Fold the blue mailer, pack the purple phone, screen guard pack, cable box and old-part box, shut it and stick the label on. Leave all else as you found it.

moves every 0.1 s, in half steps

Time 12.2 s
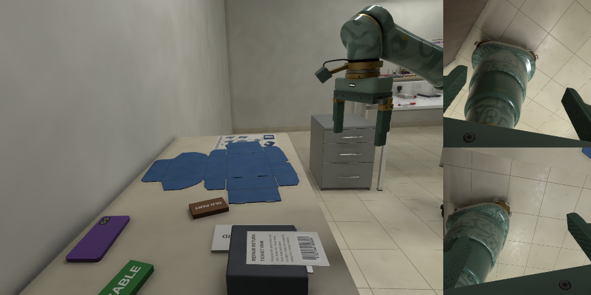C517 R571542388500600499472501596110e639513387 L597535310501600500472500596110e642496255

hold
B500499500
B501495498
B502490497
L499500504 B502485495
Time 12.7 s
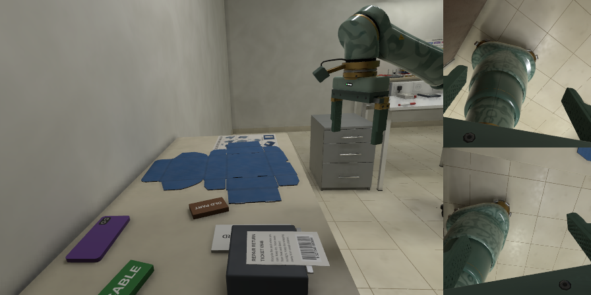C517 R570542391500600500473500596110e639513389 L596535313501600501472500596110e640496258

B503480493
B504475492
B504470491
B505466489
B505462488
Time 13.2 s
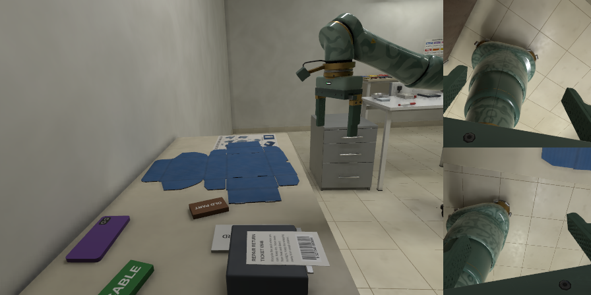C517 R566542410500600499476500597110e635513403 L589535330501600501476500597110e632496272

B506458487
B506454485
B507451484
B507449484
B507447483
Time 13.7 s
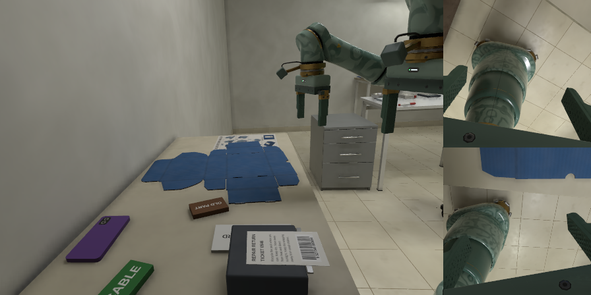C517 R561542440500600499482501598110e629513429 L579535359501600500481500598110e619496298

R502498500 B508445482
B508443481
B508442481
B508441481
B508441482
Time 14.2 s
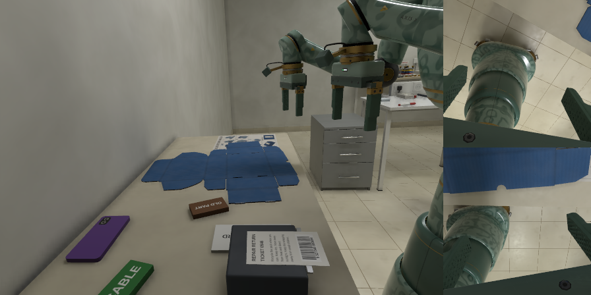C517 R557542477500600499489501599110e624513461 L569535395501600500488500599110e605496331

B508442482
B508443482
B507444482
B507446482
B507448483
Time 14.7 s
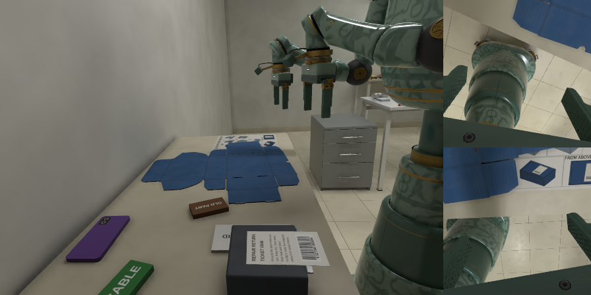C517 R556542513500600499495501600110e622513493 L562535431501600500495500600110e594496364

B507450484
B507454485
B506457486
B505461488
B505465489
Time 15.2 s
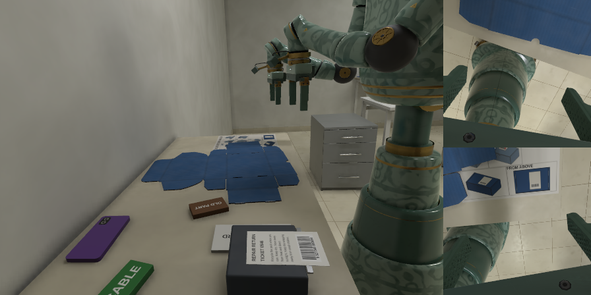C517 R556542539500600499500501600110e621513519 L559535456501600500500500600110e587496392

B505469490
B504474491
B503478493
B502483495
B502488496
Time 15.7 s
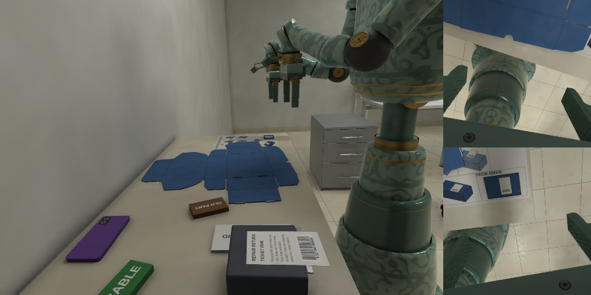C517 R557542556500600499503501600110e621513533 L557535473501600500503500600110e583496407

B501494498
hold
hold
hold
hold
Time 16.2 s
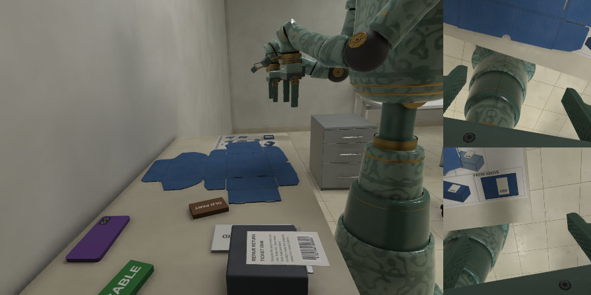C517 R557541557500600499503501600110e621513534 L557535474501600500503500600110e583496408

hold
hold
hold
hold
L501500496502504500500
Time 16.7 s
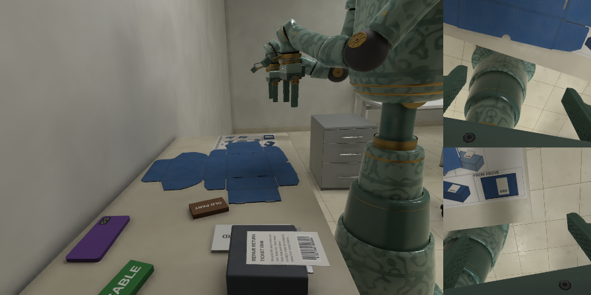C517 R557542557500600499503501600110e621513534 L557535474501600500504500600110e583496408

L500502490504510499500
L500504484506518499500
L499504475508524500500
L499504469510532502500
L499504461511540505500
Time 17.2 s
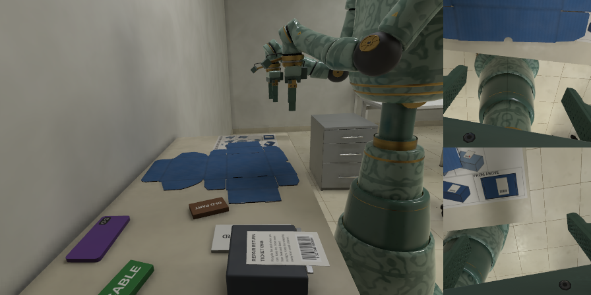C517 R557542557500600499503501600110e621513534 L557536468501600508526492596110e585498401

L500502457513544507500
L501502451514550509500
L499498449513554513500
L500494447513558517500
L502490447512560521500
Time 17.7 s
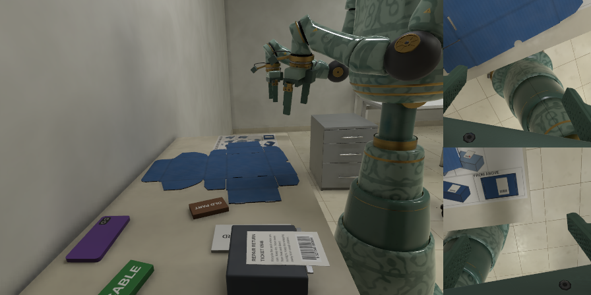C517 R557542557500600499503501600110e621513534 L556535454496598522570487571110e592500384

L502486445509560525500
L504482448506560528500
L505478452504558530500
L505478458502554529500
L506478464500550529500
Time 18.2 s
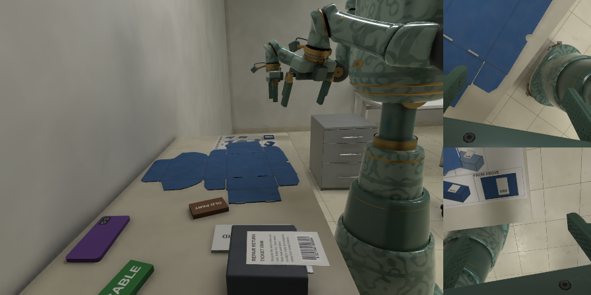C517 R557542557500600499503501600110e621513534 L558530442484594531597508525110e600497365

L507480469499544524500
L506482475497536522500
L504484480496528518500
L505488487497520512500
L503494495499510506500
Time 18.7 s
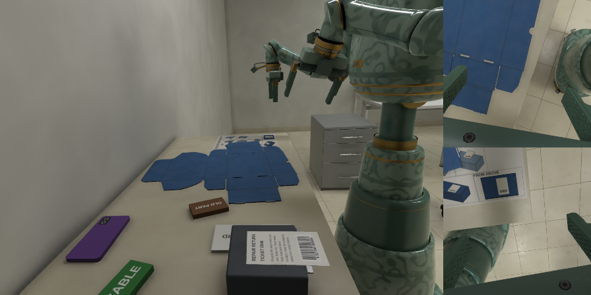C517 R557542557500600499503501600110e621513534 L559526436478591535597524499110e605493356

L500498498
hold
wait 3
R501500504504498499500
R499500512511492498500
R499498520517488498500
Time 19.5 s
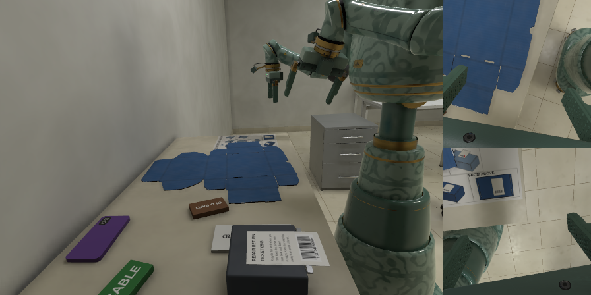C517 R557542558500600503501497600110e621513534 L559525436478591535597524497110e605492356

R498496526524484495500
R495494532530480494500
R491490539539474492500e503498513
R488482544545470492500
R483474547549466491500
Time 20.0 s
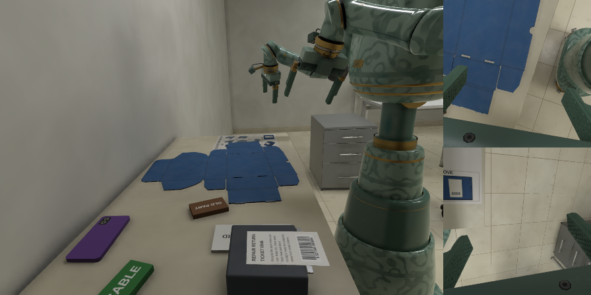C517 R555539568502592538476463590110e622513537 L559525436478591535597524498110e605492356

R473464547556460490500
R464454543562454489500
R453440535566450488500e507498516
R444428520570446489500e507498514
R433418499576442489500e507498516
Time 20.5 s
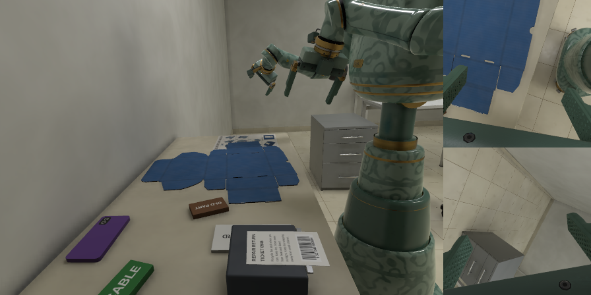C517 R543524577481555581441428535110e623512541 L559525436478591535597524498110e605492356

R422414474581438488500e506498520
R415412448581436488500e504496519
R411414420581434488500e502496517
R409420395580432490500e497494514
R408430372578434489500e490494510
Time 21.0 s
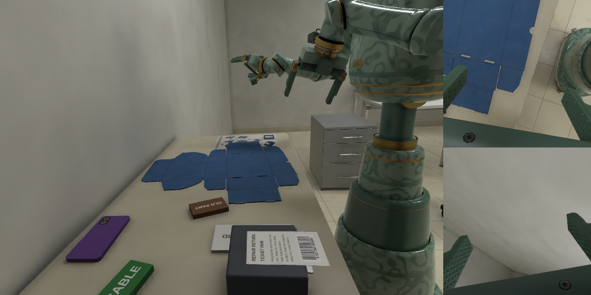C517 R519501558434497575439443445110e622511545 L559525436478591534597524498110e605492356

R411440359576436491500e478494505
R413450349574438492500e471494500
R417458344569440493500e464492494
R422466339567442493500e456490488
R430476339567444495500e452488485
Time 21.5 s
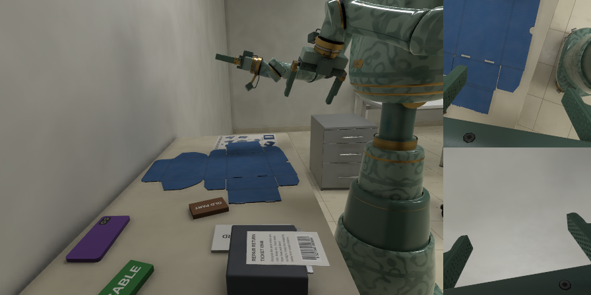C517 R497490516406470519480501402110e613509543 L559525436478591534597524498110e605492356

R438486338567444495500e449484482
R450496339567446495500e447482480
R464508342567446495500e445478479
R477520349567446495500e447476480
R489532358567446495500e448474478
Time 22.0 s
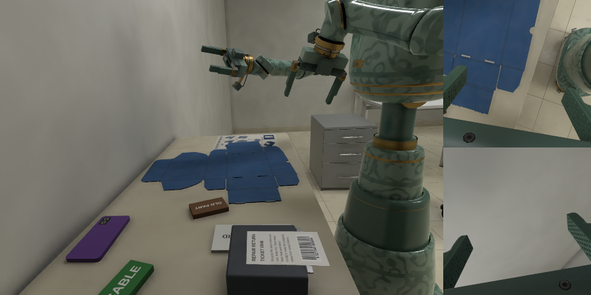C517 R487492475412482457526559423110e599504536 L559525436478591534597524498110e605492356

R501542371568446497500e448472478
R512550386568446497500e448470476
R517562407569450495500e450466476
R525560426566450497500e454464477
R528562447564452496500e454462477
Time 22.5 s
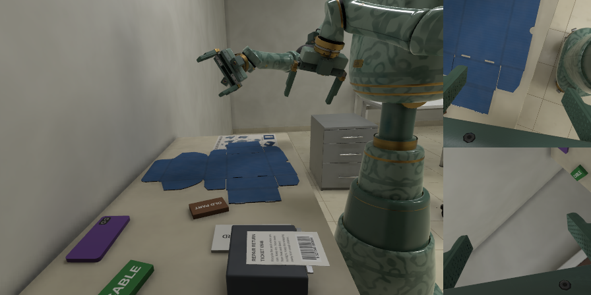C517 R491507449441523422548587490110e587496530 L559525436478591534597524498110e605492356

R531562464564454496500e458462476
R532558485562456496500e460462477
R533554501561456495500e464462477
R531548517561458495500e466462478
R526540529559462495500e468460478
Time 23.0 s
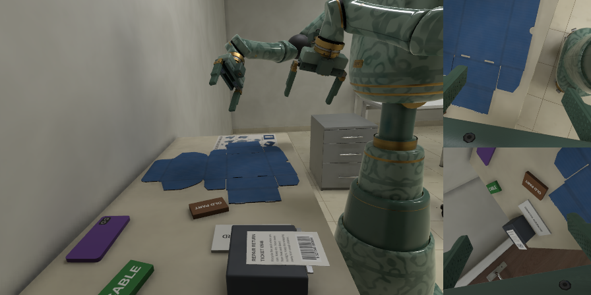C517 R499521447470564429543575550110e577487524 L559526436478591535597524498110e605493356

R522532540554464496500e472462479
R520524546550466495500e476464480
R517514551548470495500e478466481
R514506555546472494500e480466481
R510502554542474495500e484468482
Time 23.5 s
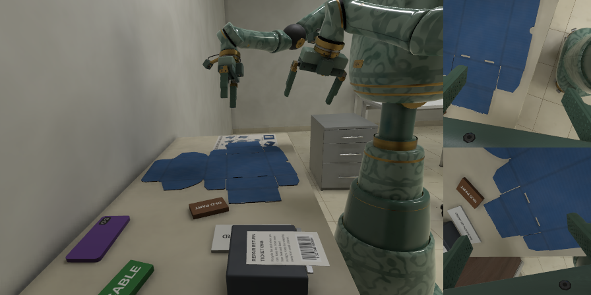C517 R503527460490592461524540588110e571478519 L559525436478591535597524498110e605493356

R506496553538478496500e485472484
R505492548534480495500e487474487
R504490544530484494500e489478487
R503488540526486496500e491480488
R503488533521488497500
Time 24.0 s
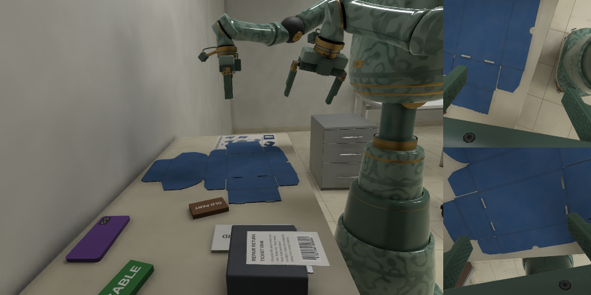C517 R504525473498599489509511599110e568471516 L559525436478591535597524498110e605493356

R502490527519490498500
R501492521515494497500
R501492513509496498500
R501496506
hold
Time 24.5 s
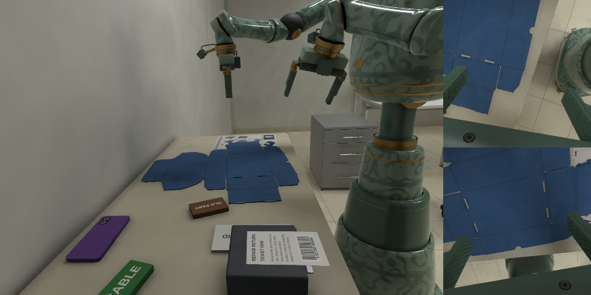C517 R504523478500600500503500600110e567469515 L559525436478591535597524498110e605492356

hold
hold
hold
R502504500e501510496 L502506500e497504497
R502516500e503524495 L502516500e490504491
R500530500e501540494 L500528500e485510486
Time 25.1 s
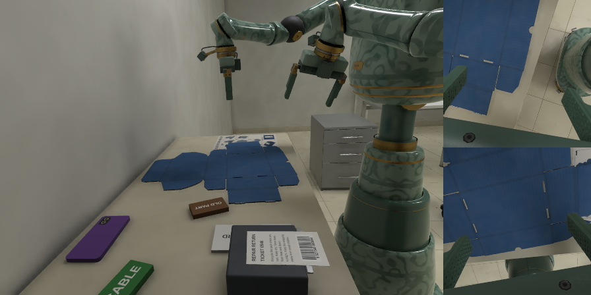C517 R504526478500600500503500600110e567471514 L559528436478591534597524497110e604493355

R500540500e501548496 L500538500e483520486
R500550500e501554496 L500548500e486528489
R500552500e501554496 L500552500e490530490
R500546500e500552498 L500546500e492532492
R500540500e498550500 L502540500e491532494
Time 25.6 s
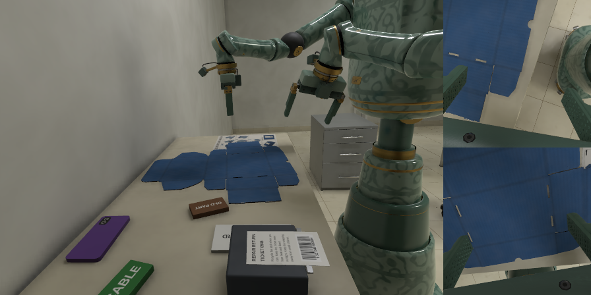C517 R504539478500600500503500600110e567485514 L559541436478591535597524498110e601500352

R502540500e498550500 L500540500e491534494
R502538500e498550500 L500538500e491534496
R500538500e498548500 L502538500e491534496
R500538500e498548500 L502536500e491534496
R502538500e498548500 L500538500e491534496
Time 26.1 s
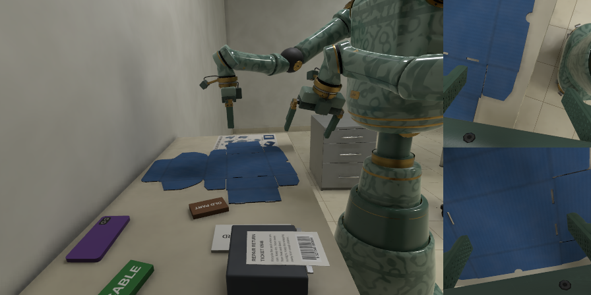C517 R504549478500600500503500600110e567499514 L559551436478591534597524498110e599509351

R502536500e498548502 L500538500e491532496
R500536500e498548500 L500536500e491532496
R500538500e496548499 L500538500e491534496
R500540500e498550500 L502540500e491534496
R502536502e498550500 L502536500e489534495
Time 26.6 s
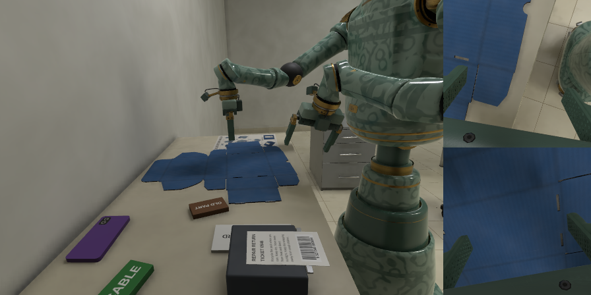C517 R504559478500600500503500600110e567512514 L559561436478591534597524497110e596518350

R502534500e498552498 L500534500e489532495
R500532500e497552497 L500530500e487532495
R500522500e497546495 L502522500e485526495
Re499528496 Le489510495
hold
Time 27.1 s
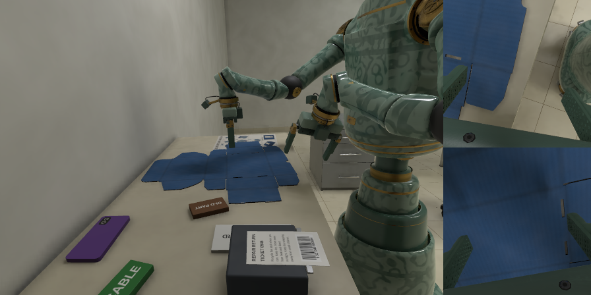C517 R504566478500600500503500600110e566524513 L559568436478591535597524498110e593525349

L502500500
hold
hold
R480538496 L505506503502500502500
R463572492500500500490 L513512507501500506472
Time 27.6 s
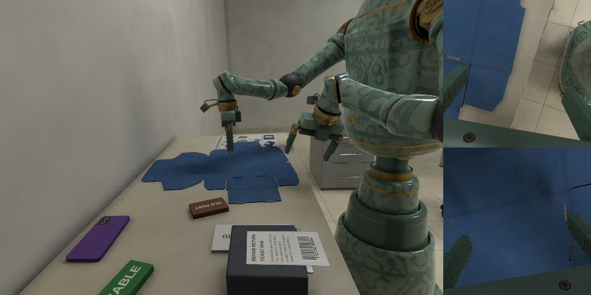C517 R503568477500600500503500600110e566522512 L559568436477591535597525498110e593525349

R468576495 L515516507500500508500
R486564499 L513516507500500508460
R496548499 L513516507500500508471
R500530500 L514516509500500508500
R500514498 L509510506
